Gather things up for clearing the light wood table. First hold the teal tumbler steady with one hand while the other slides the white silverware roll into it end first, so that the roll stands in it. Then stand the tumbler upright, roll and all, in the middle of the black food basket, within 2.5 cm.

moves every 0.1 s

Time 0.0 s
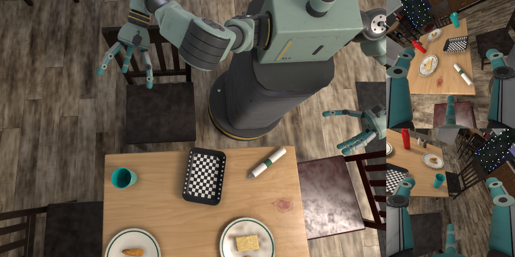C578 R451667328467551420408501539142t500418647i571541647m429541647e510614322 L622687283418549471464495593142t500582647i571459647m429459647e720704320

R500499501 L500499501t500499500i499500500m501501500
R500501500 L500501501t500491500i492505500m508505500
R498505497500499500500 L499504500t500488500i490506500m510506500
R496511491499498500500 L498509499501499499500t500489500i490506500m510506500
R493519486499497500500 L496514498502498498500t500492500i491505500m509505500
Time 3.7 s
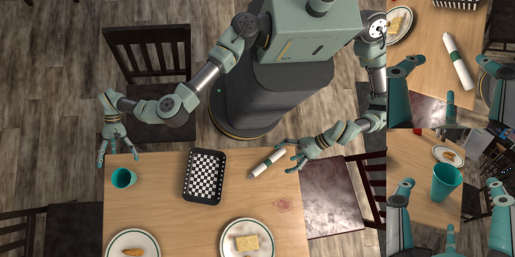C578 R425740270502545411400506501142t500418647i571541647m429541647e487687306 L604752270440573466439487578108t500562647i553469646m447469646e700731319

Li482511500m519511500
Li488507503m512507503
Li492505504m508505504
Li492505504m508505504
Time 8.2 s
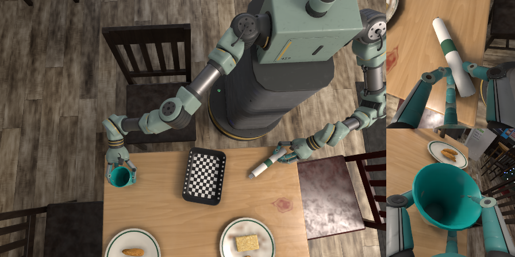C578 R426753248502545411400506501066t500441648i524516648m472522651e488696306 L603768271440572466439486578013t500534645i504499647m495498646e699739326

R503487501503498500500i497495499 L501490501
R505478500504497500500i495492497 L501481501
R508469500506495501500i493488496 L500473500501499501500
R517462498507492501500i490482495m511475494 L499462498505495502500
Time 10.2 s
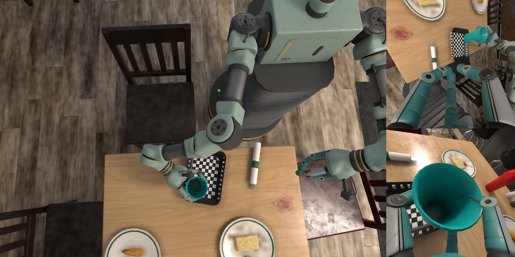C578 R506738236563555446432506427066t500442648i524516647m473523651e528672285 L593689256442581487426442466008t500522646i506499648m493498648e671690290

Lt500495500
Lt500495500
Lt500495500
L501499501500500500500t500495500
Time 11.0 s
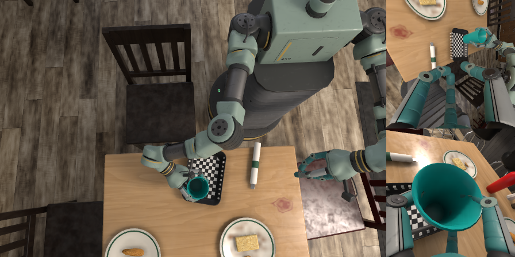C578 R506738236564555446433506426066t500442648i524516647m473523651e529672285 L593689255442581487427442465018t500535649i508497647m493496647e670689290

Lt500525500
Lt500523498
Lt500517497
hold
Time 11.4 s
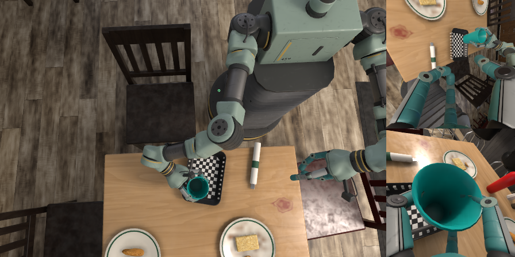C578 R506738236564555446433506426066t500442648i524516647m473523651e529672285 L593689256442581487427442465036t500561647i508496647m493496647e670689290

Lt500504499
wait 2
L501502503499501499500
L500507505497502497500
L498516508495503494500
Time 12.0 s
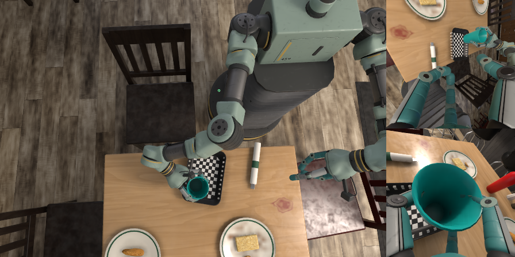C578 R506738236564555446433506426066t500442648i524516647m473523651e529672285 L593690256443581486426442466037t500564647i508496647m493496647e671689290

L496524511493504491500
L494535515491506487500e503504501
L493543518488508484500e503504501
L492552521486509482500e505501501
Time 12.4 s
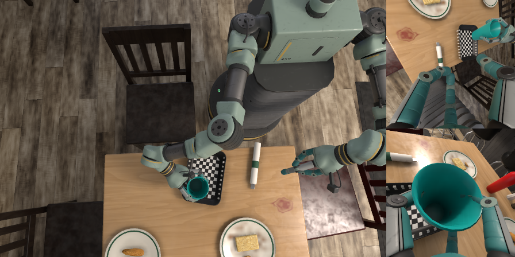C578 R506738236564555446433506426066t500442648i524516647m473523651e529672285 L591700260453586482417450476037t500564647i508496647m493496647e671690290

L490557524484510480500e502497500
L489561526484511479500e495491498
L489562526483511478500e489486497
L490563526484511478500e481481496
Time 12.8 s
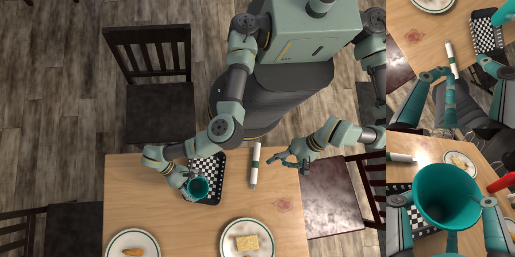C578 R506738236564555446433506426066t500442648i524516647m473523651e529672285 L588720267471591470406468493037t500564647i507496647m493496647e671688290

L490561525484511478500e471475494
L491559525484511479500e462474494
L492556523485510480500e456478496
L494546519488509483500e453480499
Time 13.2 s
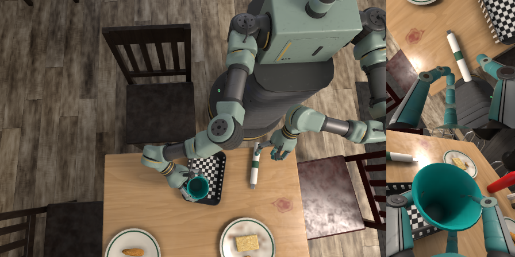C578 R506738236564555446433506426066t500442648i524516647m473523651e529672285 L584740274489589455401492509037t500564647i507496647m493496647e660680288

L495538516490507486500e456485501
L497528512492505490500e464492502
L499520509495503493500e474495502
L500509505497502496500
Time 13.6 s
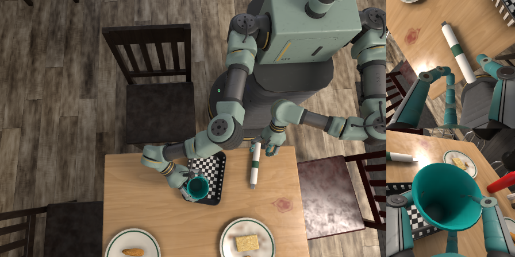C578 R506738236564555446433506426066t500442648i524516647m473523651e529672285 L583751278498585447401507515037t500564647i507496647m493496647e647676289

L500504503
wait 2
L501499501
hold
L501501501t500490500i496502500m504502500
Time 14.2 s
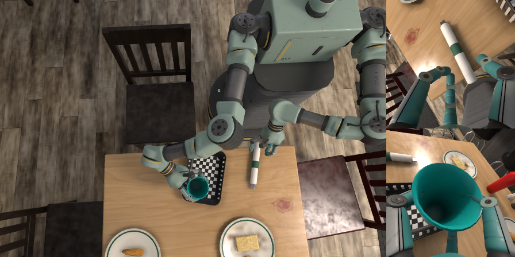C578 R506738236564555446433506426066t500442648i524516647m473523651e529672285 L583752278499584446402509516037t500564647i507496647m493496647e645675289

L501504501e499501500
L501510501t500491500m504502499e497501500
L501517501t500495500e496504500
L501523501t500495500
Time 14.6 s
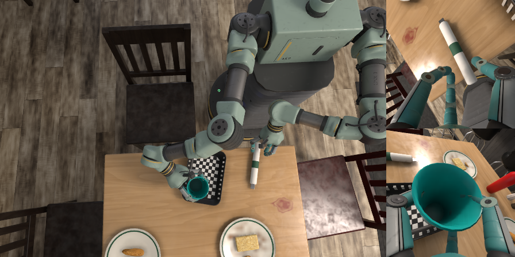C578 R506738236564555446433506426066t500442648i524516647m473523651e529671285 L583755278499584446402509516029t500553647i507498648m494497648e644675289

L502529501t500495500
L501530501t500495500i497500498
L500527501t500495500
L498522502t500495500
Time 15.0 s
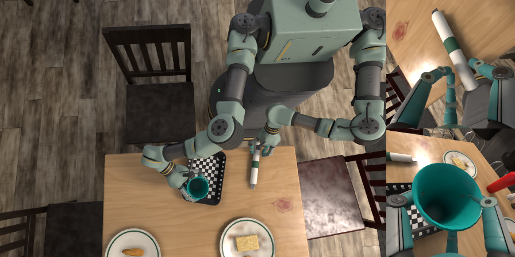C578 R506738236564555446433506426066t500442648i524516647m473523651e529672285 L583765278499584446402509516025t500547647i507498648m494497648e642682289

L497516502t500495500m503501499
L498510502t500495500
L499505501t500495500
Lt500495500
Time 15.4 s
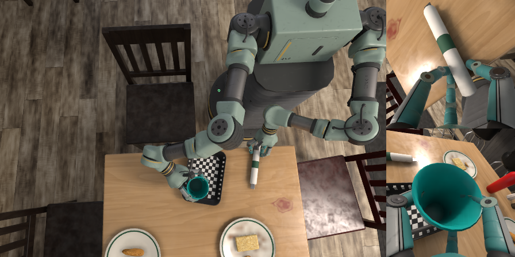C578 R506738236564555446433506426066t500442648i524516647m473523651e529672285 L582769278498584446402508516021t500542647i507498648m494497648e641685290

Lt500495500
L502501501t500495500
Lt500495500
Lt500495500
Lt500499500i496501498m504502498
Lt500486496i481509488m519510487
Lt500474490i469517473m531517472
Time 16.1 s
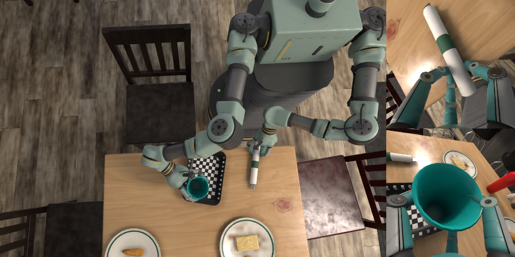C578 R506738236564555446433506426066t500442648i524516647m473523651e529672285 L581769278498584446402508516017t500538647i506498647m495498647e641685290

Lt500466485i462520461m538521460
hold
hold
R502497501500499500500 L502495501
R504497501500498500500 L502490501
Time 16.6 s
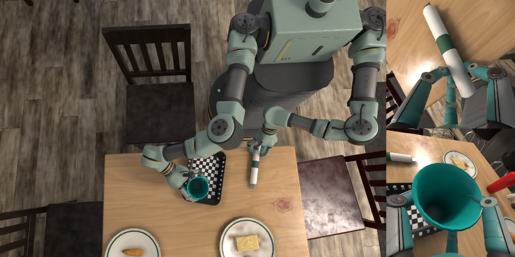C578 R506738236564555447433506426066t500442648i524516647m473523651e529672285 L582769278498584446402508516014t500535645i505499646m496499646e641685290

R508496500500496500500 L501479500501500500500
R511497500500495500500 L500469499502499501500t500474490i467517470m533517470
R516497499500494500500 L500457494505495504500t500478493i471515476m529515476
R520497499500494500500 L500448489509491507500t500478492
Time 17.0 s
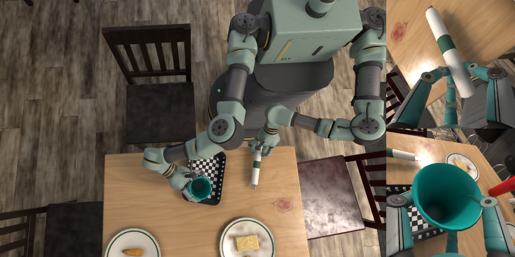C578 R509738236566555450437506423066t500442648i524516647m473523651e530671285 L582761277498586448401507515014t500535645i506499647m496499647e643680289

R524498498500493500500 L499440484513487510500t500474491i468517471m532517471
R528498497500492500500 L499435480515484513500t500471488i465518466m535518466
R532498496500491500500 L498432478517482514500t500468486i462520461m537520461
R535498496500490500500 L498431477517482515500
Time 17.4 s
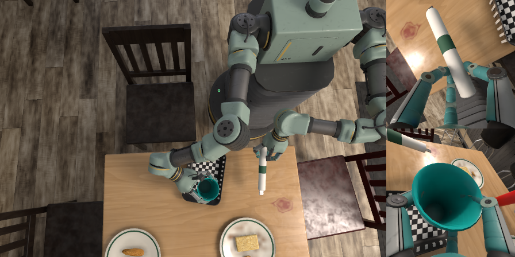C578 R518738235571555456443507418066t500442648i524516647m473523651e534671284 L581742272494592462400493498014t500535646i506499647m496499647e652671289

R539498495500488500500 L498430478517482515500e520483502
R541498495499488500500 L498430478517482515500e513485502
R542498495500487500500 L498431478518482515500
R542498495500487500500 L498431478518482515500
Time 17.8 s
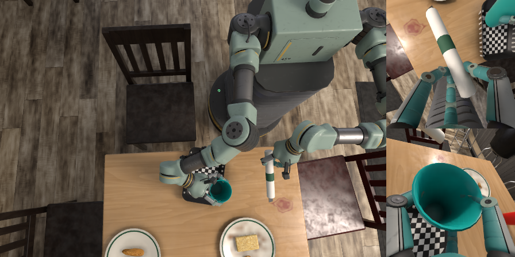C578 R530738233576555465455506411066t500442648i524516647m473523651e541671283 L580720264485597479405480476013t500535646i506499647m496499646e658665290

R543498494500487500500 L499431478517482515500
R543498495500488500500 L499432478517482515500
R543498495500488500500 L499432477518481515500
R543498495500488500500 L499434476519480516500
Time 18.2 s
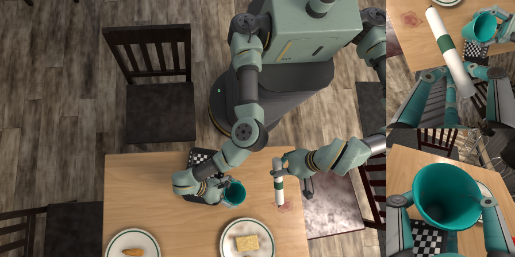C578 R544738231580555477468506406066t500442648i524516647m473523651e548672283 L579698257472596494417472452013t500535646i506499647m496499646e657657291

R542498495500487499500e512508500 L499440476521479517500
R542498494500487499500 L499448475522478519500
R541498495500488500500 L499460476523476519500
R540498495500488500500 L500470476523476519500
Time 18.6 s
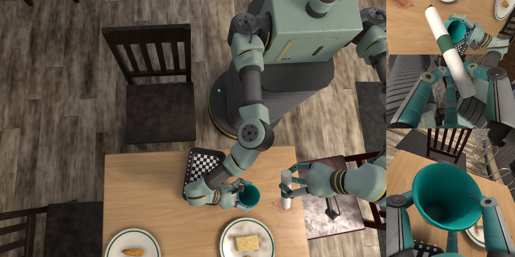C578 R558738229583555488482507402066t500442648i524516647m473523651e552674283 L577680249453588508437473427013t500535646i506499647m496499646e651653292

R538498496499489500500 L500482477523476519500
R534498497499490500500 L500490478522476519500
R529498497500492500500 L500497480521477518500
R525498498500493500500 L501499482520478517500
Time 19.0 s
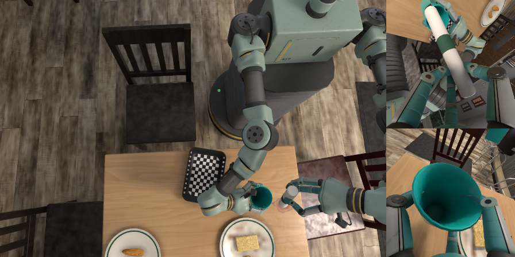C578 R568738228584555497492506400066t500442648i524516647m473523651e556677283 L576675242435575513461482410013t500535646i506499647m496499646e649656292

R521498498500494500500 L501500485518481515500
R518498500499495500500 L501500488515485513500
R513498500 L500500492511489509500
R509498501500498500500 L500500496507492506500
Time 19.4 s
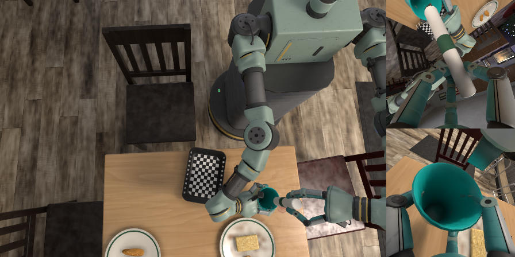C578 R575738227583555503500506400066t500442648i524516647m473523651e558679283 L576675236421560512484498401013t500535646i506499647m496499646e651663290

R505498501 L500499500504495504500
R503498502500499500500 L501499502
hold
hold
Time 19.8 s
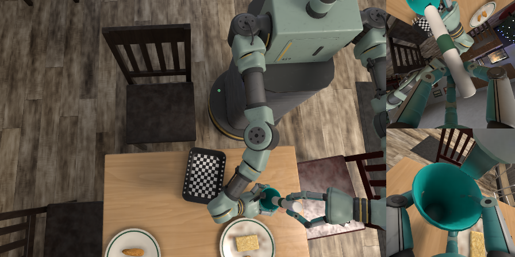C578 R576738226583555504501507400066t500442648i524516647m473523651e558679283 L576675235418556511488501401013t500535646i506499647m496499646e652665290

hold
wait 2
R500498503 L501499505
L501500506
hold
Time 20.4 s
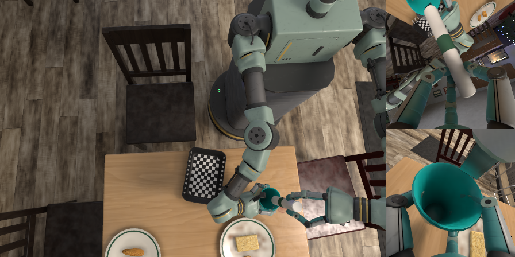C578 R576738227583555504501507400066t500442648i524516647m473523651e558679283 L576675235418556511488501401013t500535646i506499647m496499646e653665290

hold
hold
hold
R500498503499500499500 L501503504
R500498503498500499500 L501509504500500501500
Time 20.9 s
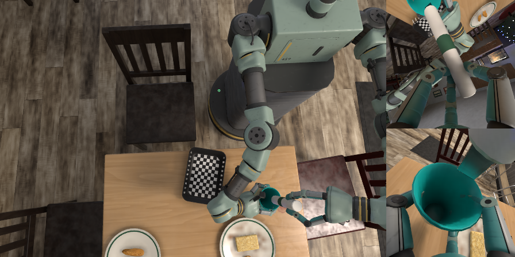C578 R576738227584555504501506400066t500442648i524516647m473523651e558679283 L576676235418556510488501401013t500535645i506499647m496499646e654666289

L502519504500500503500
L502529504500500504500
L502539503
L502547503500500502500
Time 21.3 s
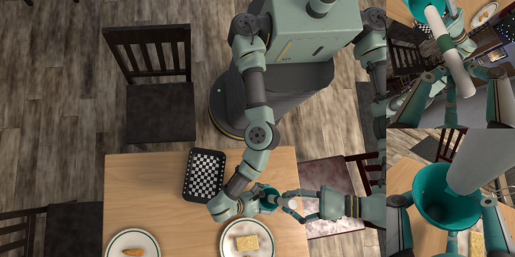C578 R576738227584554503501505400066t500442648i524516647m473523651e558679283 L576686236416554511488501401013t500535645i506499647m496499646e658674289

L501552503
L501554503
L500551503
L501545502
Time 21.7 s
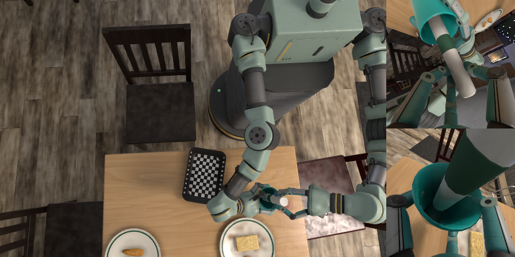C578 R576738227584554503501505400066t500442648i524516647m473523651e558679283 L576703236416553511488501401013t500535645i506499647m496499646e661686289

L501536502e495525502
L501528502
L500520503
L500514503
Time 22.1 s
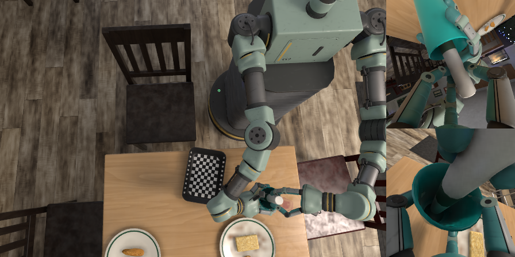C578 R576738227584554503501505400066t500442648i524516647m473523651e558679283 L576713236416553511488501401013t500535645i506499647m496499646e661694290

L500508503
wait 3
R500497502
hold
Lt500511500i491503492m508503492
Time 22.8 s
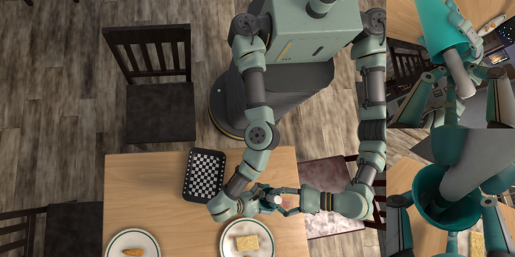C578 R576738227584554503501505400066t500442648i524516647m473523651e558679283 L576715236416553511488501401013t500535645i505499647m496499646e661695290

Lt500527499i507493500m492494500
Lt500529499
Lt500526498i508491501m492492501
Lt500502500i508495501m492494501
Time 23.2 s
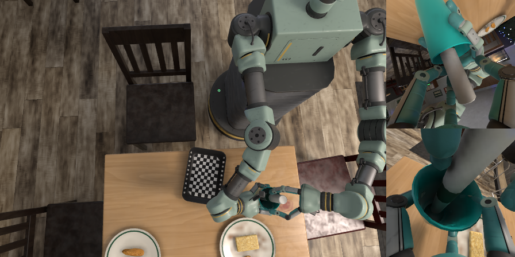C578 R576738227584554503501505400066t500442648i524516647m473523651e558679283 L576715236416553511488501401043t500563645i511493646m489494646e661695290

Lt500491502
Lt500487502
hold
hold
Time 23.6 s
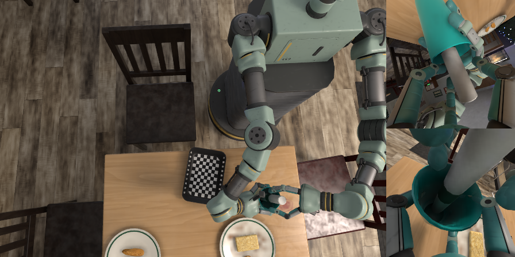C578 R576738227584554503501505400066t500442648i524516647m473523651e558679283 L576715236416553511488501401045t500554646i516491646m484491646e661695290

hold
hold
hold
hold
